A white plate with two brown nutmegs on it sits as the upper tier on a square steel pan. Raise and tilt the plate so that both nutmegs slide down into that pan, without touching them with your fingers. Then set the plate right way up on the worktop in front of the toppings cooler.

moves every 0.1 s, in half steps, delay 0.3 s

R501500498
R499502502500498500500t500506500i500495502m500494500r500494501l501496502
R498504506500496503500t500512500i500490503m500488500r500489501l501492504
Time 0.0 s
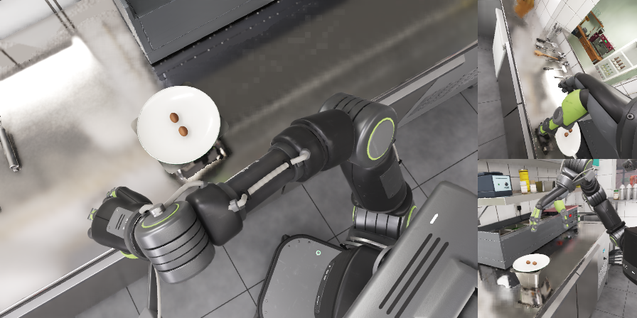C573 R454655266500600500407500536083t516498613i525600610m507602614r489602610l471598591e537638302

R494512518501490506500i500490503m500488500r500489501
R492518531498484509500t500511500i500490502m500488500r500488500l500493503
R487528545499478512500t500510500i500489502m500488500r500488500l500492503
R484534555499474514500t500510500i500490501m500488500r500488500l500492503
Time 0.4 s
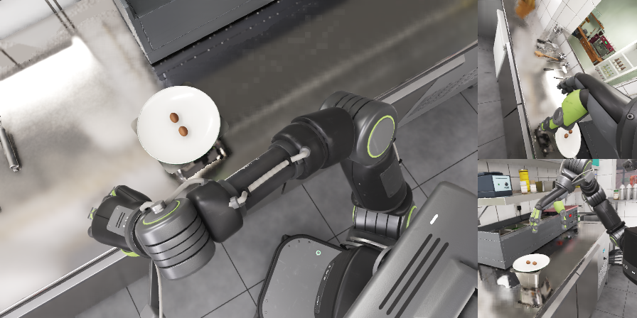C573 R454656267499600500406499534072t516506614i525594612m507594614r489593611l471593593e538638303

R481542563500470517500t500510500i500491501m500488500r500488500l501493502
R480546564498466519500t500509500i500490501m500488500r500488500l501492502
R478552566498466519500t500510500i500491500m500489500r500492500l501490502
R480554567497466518500t500511500i500490500m500494500r500495500l500491502
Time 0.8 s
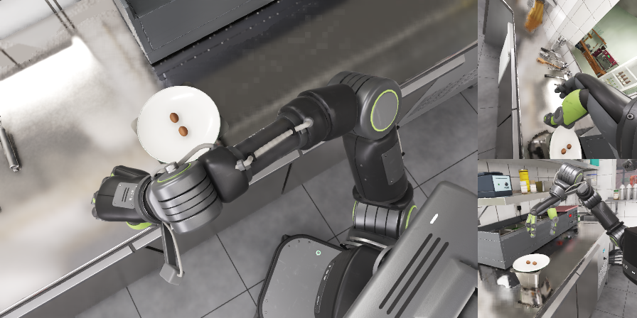C573 R451662277490600499402491519048t516517614i525582614m506580614r489580611l471584597e541643314

R480558567497466518500t500503499i500501500m500499499l500492501e522576561
R478562566498466519500t501515495i499494499m500494498r500498500
R478566566498468519500t500504500i500498500m500499500
R478570566498466519500t501507498i500495499m500499500
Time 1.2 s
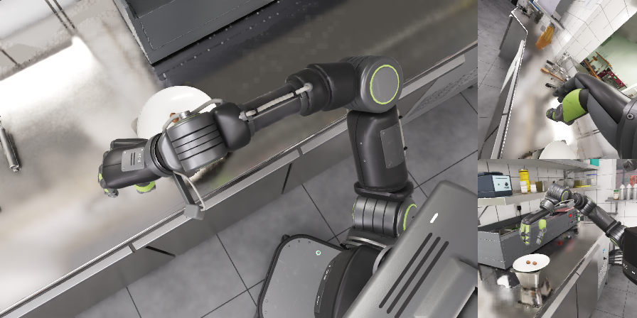C573 R446673291478597493403478495026t516528614i525571614m506569615r489570611l472573599e547654328

R478572566498466519500t502516494i500491498m500496499
R478572566498468519500t500497501i500501500m500501500
R480566560500472517500t500504499i500498500m500499500
R483558550499476514500t499490504i500506501m500503501
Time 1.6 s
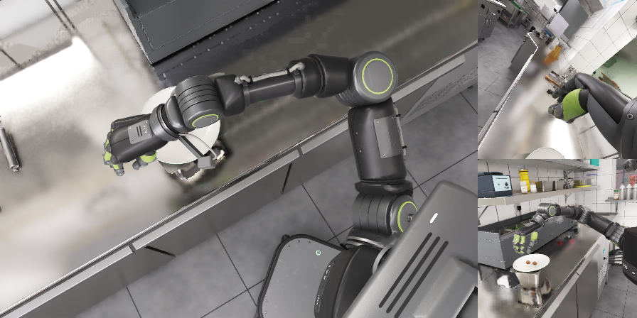C573 R442686304469594485410466473014t517536612i525566613m506567614r489568611l472570599e551669337

R488542533502480511500
R493528520502486507500
R498512509
R500504503500498503500
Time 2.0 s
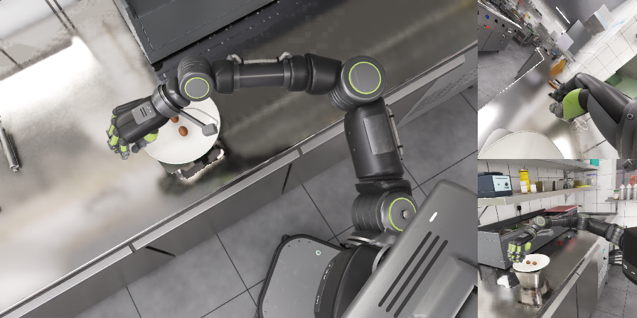C573 R438699316462590478421456458012t517537612i525565613m507567614r489568611l472570599e550679340

hold
R501498498500500500500
hold
R501498496
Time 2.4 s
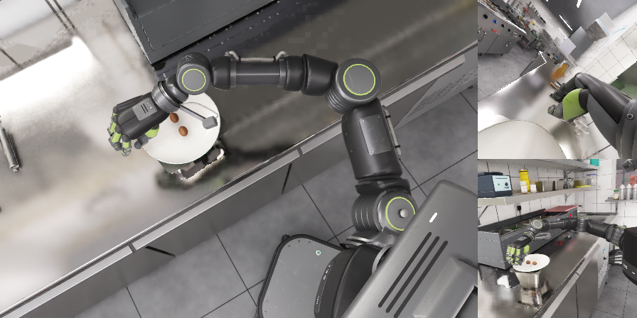C573 R437702318461589476424454454017t516533613i524565613m506568614r489568611l472570599e549682340

R500504497
R499526502
R499546504500498500500
R501546506
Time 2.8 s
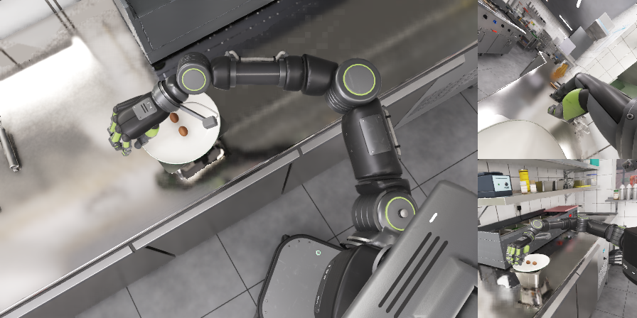C573 R437702318461589476424454454017t516533613i524565613m506568614r489568611l472570599e549682340

R503532502
R504518501
R507510500
R509508504
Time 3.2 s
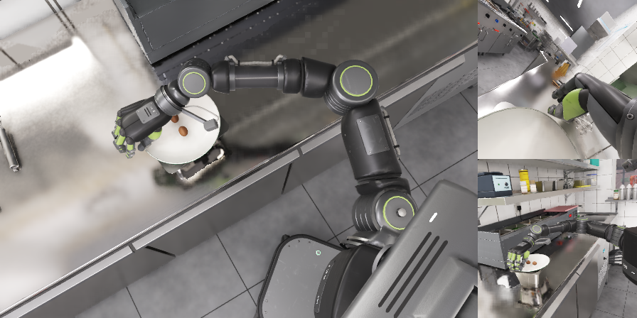C573 R437710319461589476424454453017t516533613i524565613m506568614r489568611l472570599e549685341

R511508506
R512508507
R512506507t499499500
R512506507
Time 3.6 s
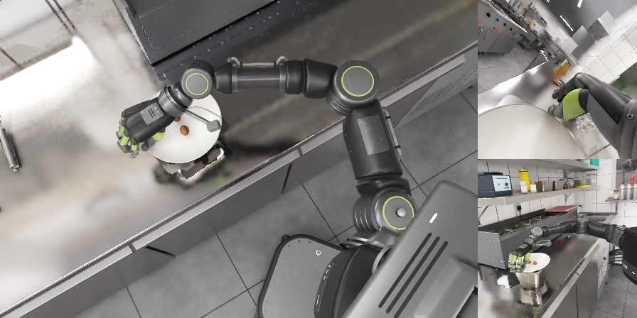C573 R438713320461589476424454453017t517533613i524565613m506568614r489568611l472570599e550686341

R512502507t499497501
R509492504
R508478506t500495501
R514458511t500496501
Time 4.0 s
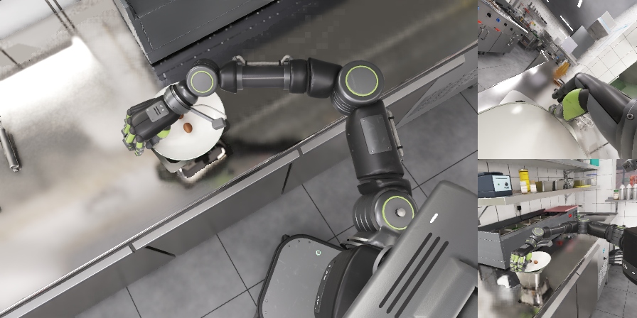C573 R440714322461589476424454453015t516536612i524565613m506568614r489568611l472570599e552686342

R528444519499500504500t500499500
R549448534496500509500t500501500
R567462550492500514500
R582478564487500518500
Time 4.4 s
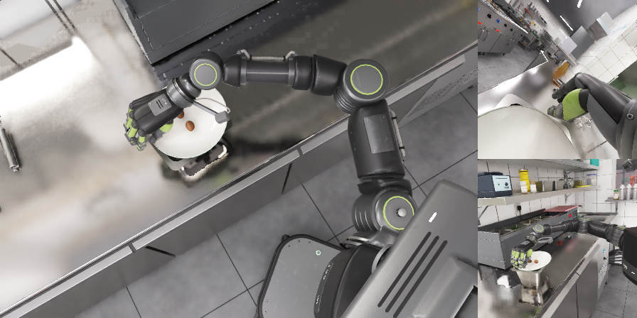C573 R443709324461589476424454453019t516531614i524565613m506568614r489568611l472570599e554686342

R592488568486500519500
R595492570487498520500
R595494570487498520500
R590502570487500520500
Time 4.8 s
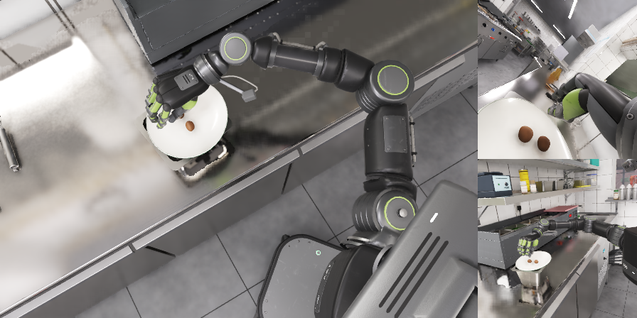C573 R456702335452583471430444457018t516532614i524565613m506568614r489568611l472570599e566688342

R586510566487500520500
R574520558488498519500
R563526549488498516500
R544524535490500513500
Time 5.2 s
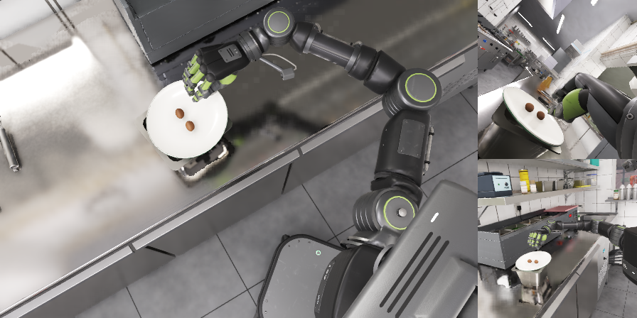C573 R475701349440572464439430462018t516532614i524565613m506568614r489568611l472570599e580692340

R524518521494500508500e506498499
R510508507e500494500
R503502500
hold
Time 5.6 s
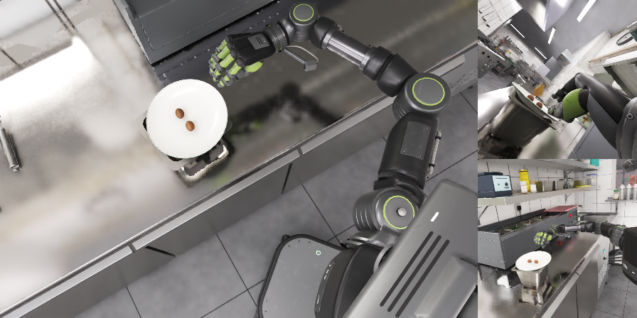C573 R486705358433562459447421468018t516532614i524565613m506568614r489568611l472570599e585694338

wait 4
R498498496
hold
R498498496
hold
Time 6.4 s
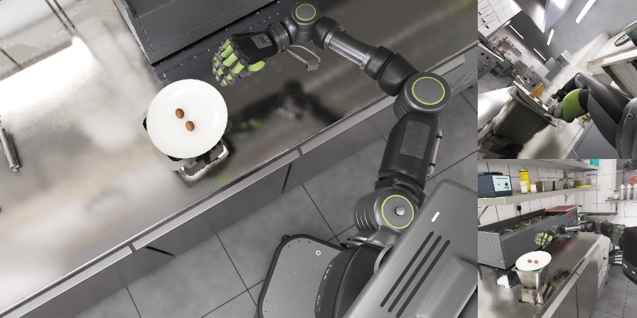C573 R487706359433561458448421468018t516532614i524565613m506568614r489568611l472570599e585693338

hold
hold
R500504497498500503500
R498508496496500509500
R496516495490500517500
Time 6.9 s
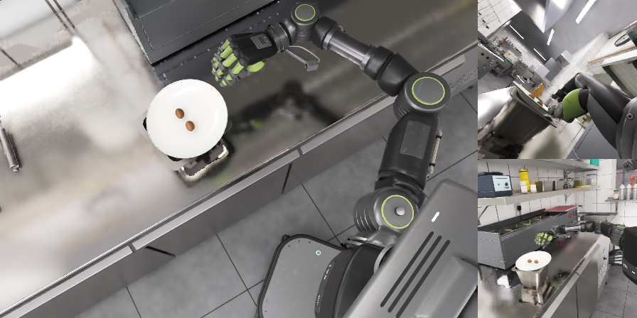C573 R487706358433561458448421468018t516532614i524565613m506568614r489568611l472570599e585693338

R493522492486500522500
R492524491486500522500
R488522489487500520500
R485518486491500516500
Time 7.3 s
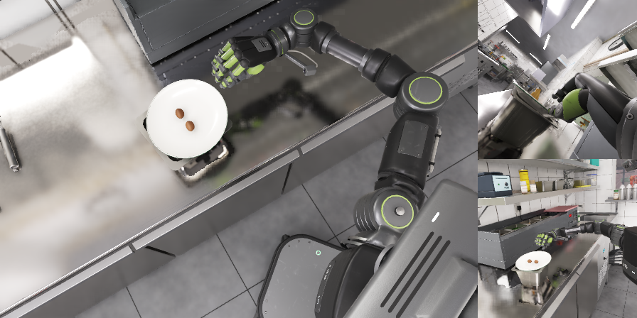C573 R486708358428553456454416472018t516532614i524565613m506568614r489568611l472570599e585693338

R480514483494500511500
R483510482495500506500
R488506486498500503500
hold
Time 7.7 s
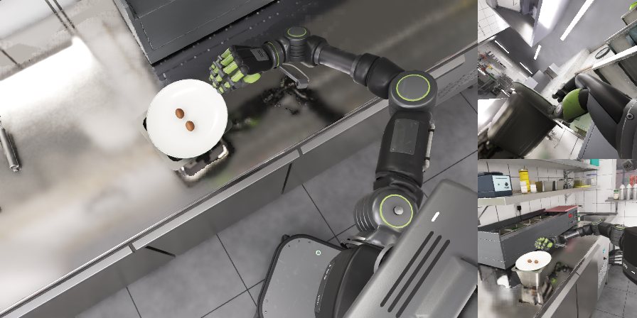C573 R484712356422540452466408479018t516532614i524565613m506568614r489568611l472570599e581694339

hold
R500498497500500500500
hold
hold
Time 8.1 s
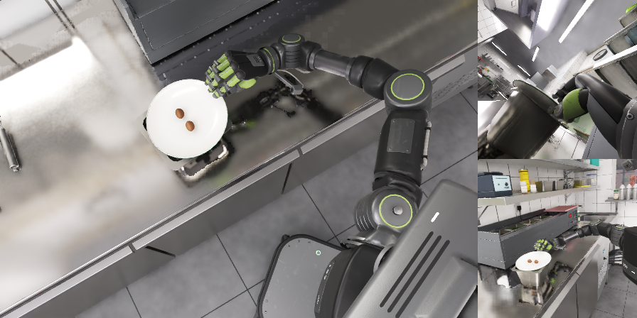C573 R481713354421537451468407480018t516532614i524565613m506568614r489568611l472570599e579694340

R492504491t500506500i501495499m500496500r500495500l500496500
R484508485
R482508484t500506500i500495499m500495500r500494500
R488504489t500507500i500495499m500495500r500494500l500497500
R493500492t500501499m500495500r500494500l500497500
Rm500495500
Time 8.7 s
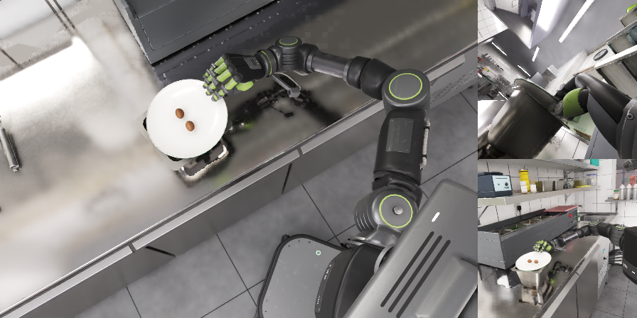C573 R479714352421537451468407480009t516536614i525559612m506565614r489564611l472566599e579694340

R498496496i500501500m500495500r500499499l500497500
Ri500501500m500495500l500496500
R500496497t502509498i499497499m500499499r500497499l500493499
Rt503522491i498490496m500497497r500497499l500492499
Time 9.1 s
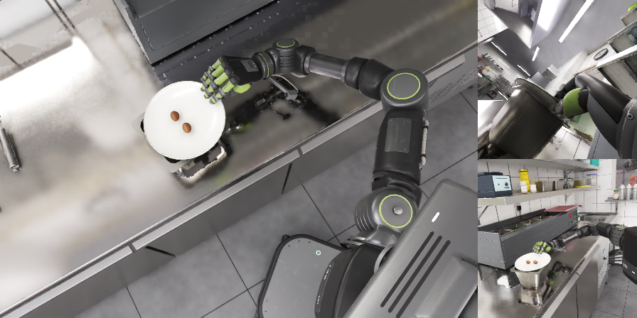C573 R478715351421537451468407480004t515537614i525556611m507559614r489560612l472563599e578694340

R501494498t506533483i497485494m499493496r500496499
R501492498499500502500t506533481i498485493m499492496r500495498
R501488498496500505500i497484493m499491496r500494498
R501484498494500511500t506533483m499490496l500498500
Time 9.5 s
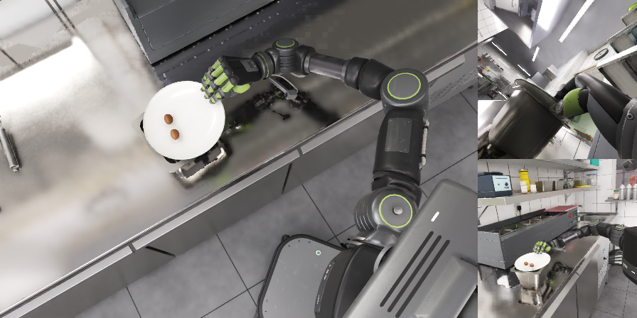C573 R478714351421537451468407480000t515540613i524555611m507558614r489560611l472556599e578694340

R501478498493500512500i496484492
R503472500494500511500i497484492
R508470503494500508500t508534482
R511472506
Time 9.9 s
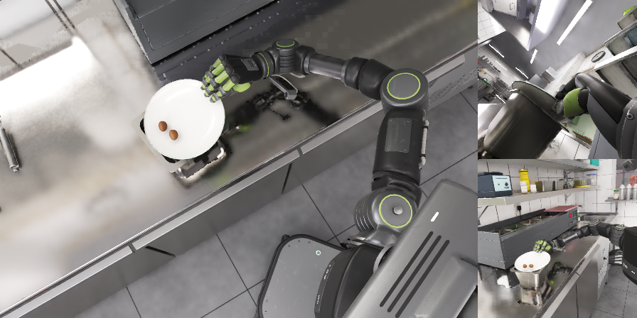C573 R478712351420533450472406483000t514540612i524554610m506557614r489560611l472553598e578694340

R514478508498500503500
R514482508
R511488506
hold
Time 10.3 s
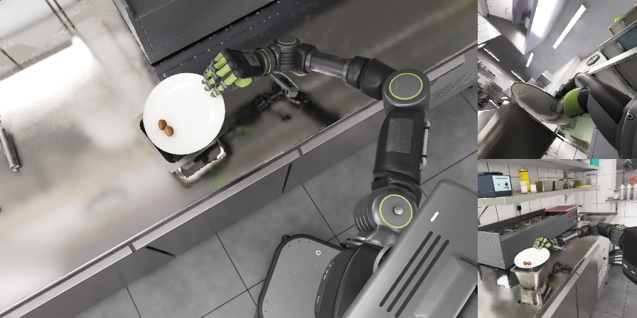C573 R480707352418529450476404485000t514541612i525555611m505557614r489560611l472553598e579694340

R501498498498500503500
hold
hold
R501496496
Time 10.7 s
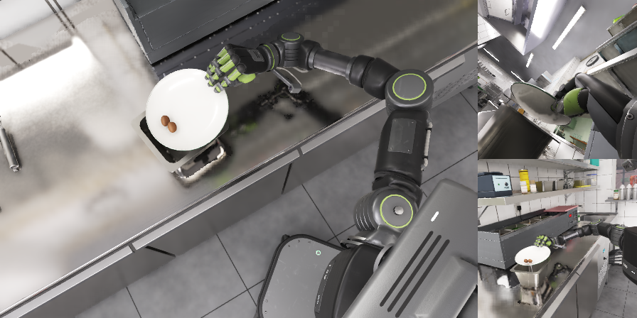C573 R481706354418528450476404485000t514541612i525555611m505557614r489560611l472553598e580694340

hold
Rt509533482i496482491
hold
hold
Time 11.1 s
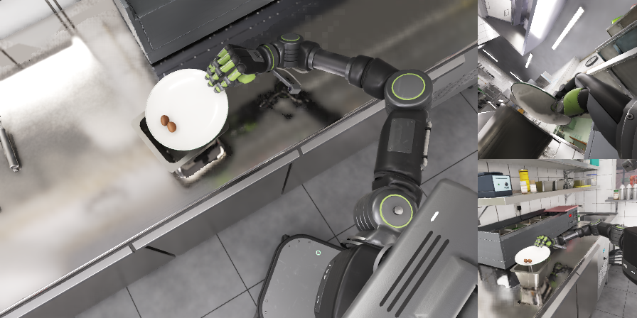C573 R481706354418527449477404486000t514541612i525555611m505557614r489560611l472553598e580694340

R501496498
hold
R502496497
hold
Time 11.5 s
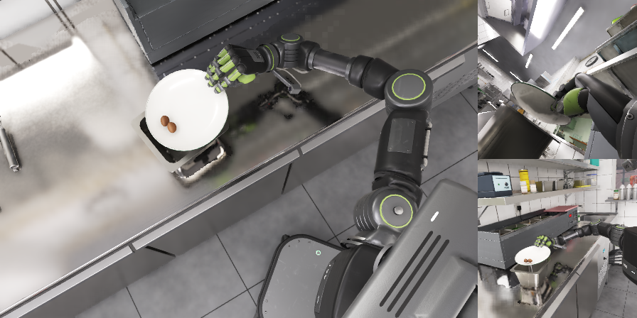C573 R481706354418527449477404486000t515541613i525555611m505557614r489560611l472553598e580694340

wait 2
R506492502503500500500
R513486510505500496500m501489495
R522478517512498491500
R529472521518498486500
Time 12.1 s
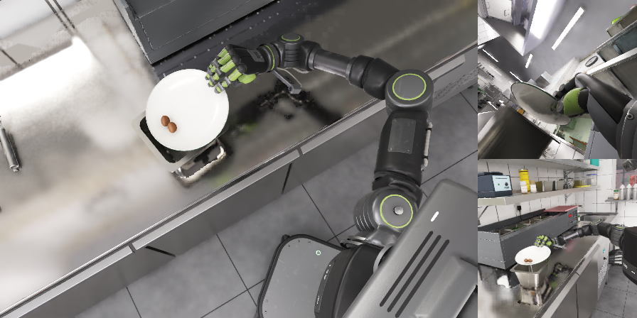C573 R481706354418527449477404486000t515541613i525555611m505557614r489560611l472553598e580694340

R532462524523498482500t509533482m498491495
R531458523526498479500
R522456514527498477500
R511458506528498479500
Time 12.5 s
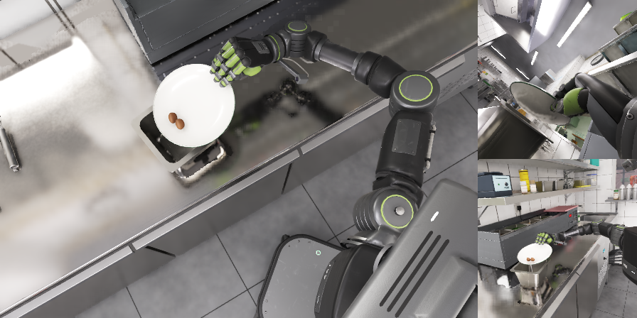C573 R485703357421536451471407478000t515541613i526555611m508556614r489560611l472553598e583694339

R499458494529498477500
R491458486528496479500
R483458480528496479500
R479460474528498479500
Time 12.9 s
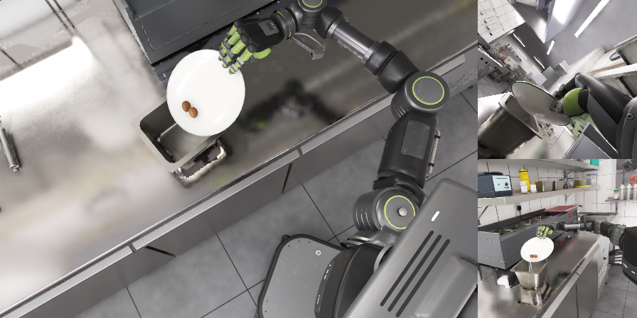C573 R490695361429557459457419461000t516541613i526555611m506557614r489560611l472553598e584693338

R474462471528498476500
R474464468528498476500i496481491m500490495
R473468470528498479500
R472470467528498479500
